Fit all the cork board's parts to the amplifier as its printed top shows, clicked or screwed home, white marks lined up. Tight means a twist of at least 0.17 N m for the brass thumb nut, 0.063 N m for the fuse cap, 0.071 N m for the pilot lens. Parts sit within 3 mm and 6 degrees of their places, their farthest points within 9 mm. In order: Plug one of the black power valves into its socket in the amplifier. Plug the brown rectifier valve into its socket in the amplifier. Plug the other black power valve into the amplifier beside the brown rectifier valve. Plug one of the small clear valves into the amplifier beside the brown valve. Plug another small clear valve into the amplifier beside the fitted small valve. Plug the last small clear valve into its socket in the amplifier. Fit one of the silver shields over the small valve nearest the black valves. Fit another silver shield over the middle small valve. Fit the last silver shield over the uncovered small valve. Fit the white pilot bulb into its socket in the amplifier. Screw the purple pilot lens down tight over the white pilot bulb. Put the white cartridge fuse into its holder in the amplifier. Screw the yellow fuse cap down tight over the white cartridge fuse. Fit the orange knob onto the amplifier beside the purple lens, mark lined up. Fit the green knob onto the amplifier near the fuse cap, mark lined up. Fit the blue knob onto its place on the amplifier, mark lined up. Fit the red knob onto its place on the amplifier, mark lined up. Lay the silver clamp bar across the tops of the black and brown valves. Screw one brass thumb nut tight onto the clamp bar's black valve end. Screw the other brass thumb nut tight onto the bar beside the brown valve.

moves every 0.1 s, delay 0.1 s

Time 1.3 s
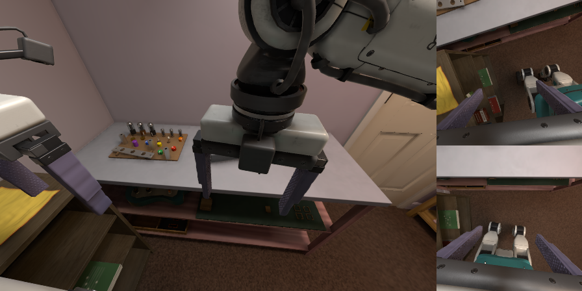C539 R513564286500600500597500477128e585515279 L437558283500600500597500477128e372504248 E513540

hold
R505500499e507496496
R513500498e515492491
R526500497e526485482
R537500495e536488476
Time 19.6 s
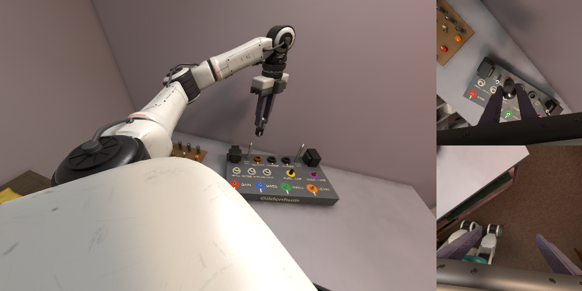C540 R589563201500600500547500412128e589523131 L548575372499600499579501561030e483530355 E562540

L551490486501497499500e547487485
L548494487
L543499488500499499500
L531508491500499500500
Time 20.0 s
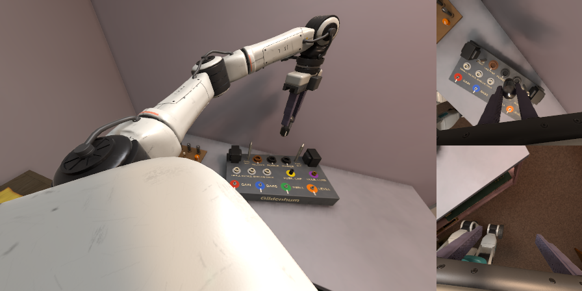C540 R589563201500600500547500412128e589523132 L570571366500600499578501563030e503526347 E562540

L518519495501499500500
L508533499501499499500
L501543500500499499500
L499545500
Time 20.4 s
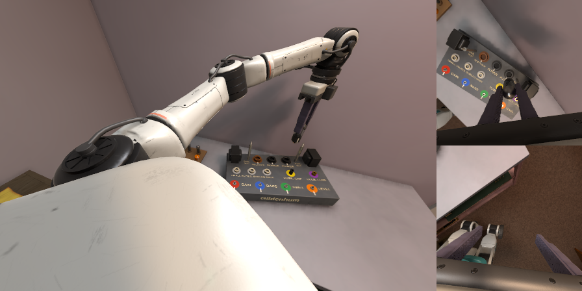C540 R589563201500600500547500412128e589523132 L577582364500600501577500564030e506532347 E562540

L500542500
L500531500
L500519500
L500509500
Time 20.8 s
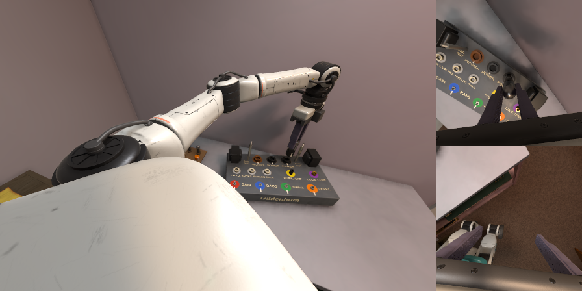C540 R589563201500600500547500412128e589523131 L577598364500600500576500565030e504538348 E562540

hold
hold
hold
L499501500
L498503501
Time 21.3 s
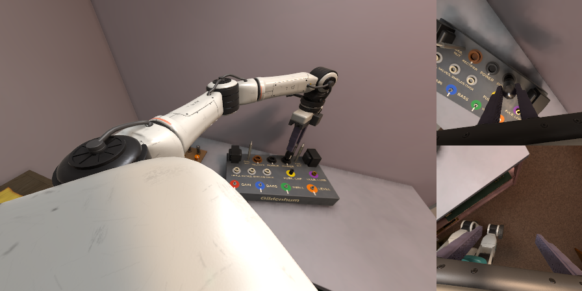C540 R589563201500600500547500412128e589523131 L577600364500600500576500565030e504539348 E562540

L498504501
L499505500
L500506500
L500506500
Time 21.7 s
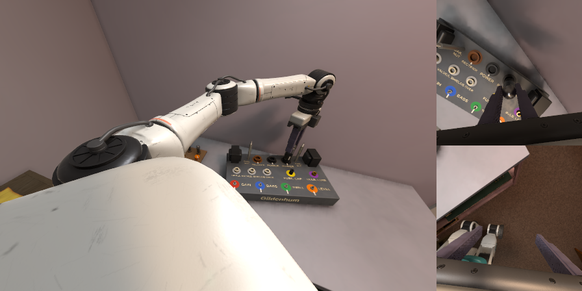C540 R589563201500600500547500412128e589523131 L577602364500600500576500565030e504540348 E562540

L500507500
L500510500
L499512500
L499514500
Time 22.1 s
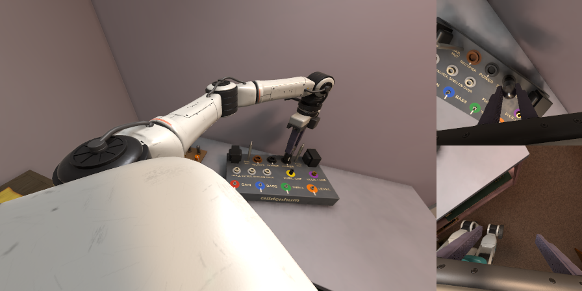C540 R589563202500600500547500412128e589523132 L577603365501600501576499565030e504540348 E562540

L498516500
L498518499
hold
hold
hold
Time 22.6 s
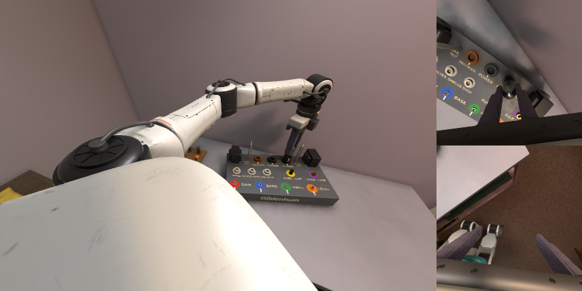C540 R589563202500600500547500412128e589523132 L577604365501600501576499565030e504541349 E562540

L499511500
L499507500
L500503500
L500500500
L500499500
